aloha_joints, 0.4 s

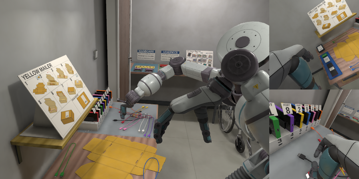R joints 122 59 -119 98 -130 74 -46, 774 -482 32, 21 8 -97, 23 -97 -3, 6, tips 24 39 133, 26 77 135, 9 54 93. L joints 25 83 51 130 92 -101 35, 458 449 479, 0 0 -100, -100 0 0, 119, tips 21 14 152, 30 -130 154, 6 -130 154. Torso joints 420. Base. Camera 566 998 825, 7 -94 -35, -100 -8 2
[0.433, 1.442, 0.892, 2.275, 1.606, -1.770, 0.617, 1.00, 0.021, 0.014, 0.152, 0.030, -0.130, 0.154, 0.006, -0.130, 0.154, 2.136, 1.038, -2.079, 1.703, -2.269, 1.293, -0.811, 0.05, 0.024, 0.039, 0.133, 0.026, 0.077, 0.135, 0.009, 0.054, 0.093, 0.420, 0.000, 0.000, 0.000]

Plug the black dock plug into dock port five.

[0.434, 1.441, 0.893, 2.275, 1.607, -1.771, 0.617, 1.00, 0.021, 0.014, 0.152, 0.030, -0.130, 0.154, 0.006, -0.130, 0.154, 2.112, 0.998, -2.056, 1.652, -2.242, 1.352, -0.697, 0.05, 0.024, 0.039, 0.133, 0.027, 0.077, 0.136, 0.009, 0.054, 0.093, 0.420, 0.000, 0.000, 0.000]
